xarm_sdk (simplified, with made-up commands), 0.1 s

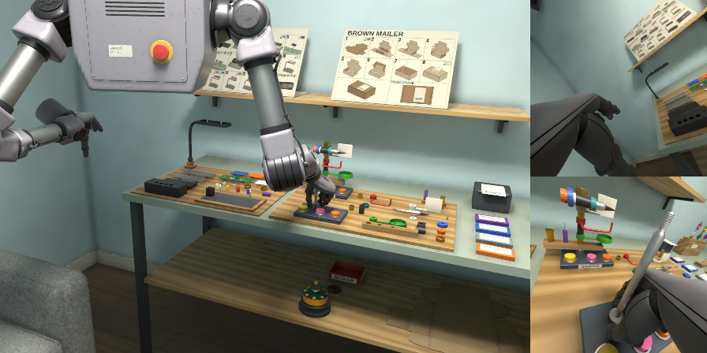R 390 -424 830, 28 15 -95, 47 -88 0, 27, tips 14 25 125, 22 67 126, 5 67 125, -12 43 56, -28 40 51. L 339 310 1030, 50 0 -86, -86 0 -50, 96, tips 15 12 123, 26 -105 124, 5 -106 125, -16 -106 122, -40 -102 103. Base. Camera -1063 -324 1377, 95 5 -30, 6 -100 2
right.set_servo_cartesian([390.3, -423.7, 830.2, -179.8, -18.3, 28.0])
right.set_gripper_position(241)
right.move_thumb(13.9, 24.8, 124.6)
right.move_index(22.2, 66.8, 125.7)
right.move_middle(5.0, 67.2, 125.4)
right.move_ring(-11.8, 43.2, 56.0)
right.move_little(-27.7, 40.1, 50.7)
left.set_servo_cartesian([338.9, 310.1, 1030.2, -149.8, 0.1, -90.1])
left.set_gripper_position(850)
left.move_thumb(15.1, 12.0, 123.1)
left.move_index(25.9, -105.5, 124.4)
left.move_middle(5.0, -106.2, 125.3)
left.move_ring(-16.1, -106.3, 121.7)
left.move_little(-39.7, -102.1, 103.2)
base.move(0.0, 0.0, 0.0)

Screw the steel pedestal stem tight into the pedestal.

right.set_servo_cartesian([390.4, -424.5, 831.3, -179.6, -18.9, 53.9])
right.set_gripper_position(279)
right.move_thumb(14.9, 23.8, 124.6)
right.move_index(23.0, 70.2, 125.7)
right.move_middle(5.0, 70.2, 125.3)
right.move_ring(-11.8, 40.5, 61.5)
right.move_little(-27.7, 39.1, 55.7)
left.set_servo_cartesian([339.1, 309.9, 1030.1, -149.8, 0.2, -90.0])
left.move_thumb(15.0, 12.0, 123.1)
left.move_little(-39.7, -102.0, 103.2)
base.move(0.1, -0.1, 0.0)
